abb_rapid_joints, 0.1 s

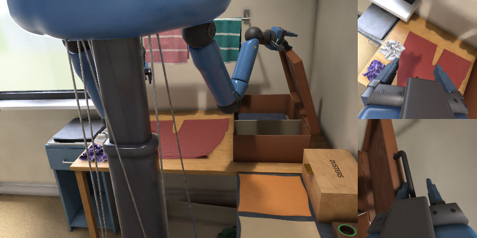R joints 30 24 121 -25 -71 -61, 546 -591 1264, 56 -80 -23, -8 -33 94, 47. L joints -23 10 136 -27 -114 25, 489 144 1106, 57 21 -80, 34 -94 0, 94. Torso joints 727. Base. Camera -976 -335 1516, 91 18 -38, 16 -98 -8
T_ROB_R: MoveAbsJ [30.1,24.4,120.6,-25.5,-71.3,-60.7], vmax, fine, tool0;
T_ROB_R: g_MoveTo 47.0;
T_ROB_L: MoveAbsJ [-22.7,9.9,136.2,-26.8,-114.4,24.6], vmax, fine, tool0;
T_ROB_L: g_MoveTo 94.0;
Set_torso [727.3];
Set_base [0.0,0.0,0.0];

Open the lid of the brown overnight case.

T_ROB_R: MoveAbsJ [31.0,24.7,119.3,-23.0,-72.7,-61.3], vmax, fine, tool0;
T_ROB_R: g_MoveTo 36.2;
T_ROB_L: MoveAbsJ [-22.9,10.3,135.7,-27.0,-114.4,24.7], vmax, fine, tool0;
Set_base [0.2,-0.9,0.0];
